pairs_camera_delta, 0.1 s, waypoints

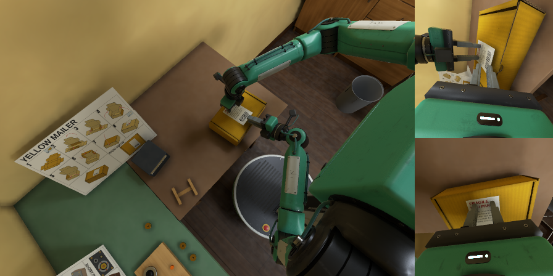R 109 -142 883, 6 30 95, 60 -77 20, 30. L 188 -79 840, -69 -40 61, 38 52 77, 14. Base. Camera 1694, -6 -30 -95

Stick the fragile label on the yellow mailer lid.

R: position x=+10 y=+5 z=-11 rotation rx=+0.1 ry=+0.3 rz=-0.1 grip=+1 | L: position x=-59 y=+64 z=-69 rotation rx=-14.8 ry=+17.7 rz=+10.7 | base forward=+0 left=+0 turn_left=+0.0
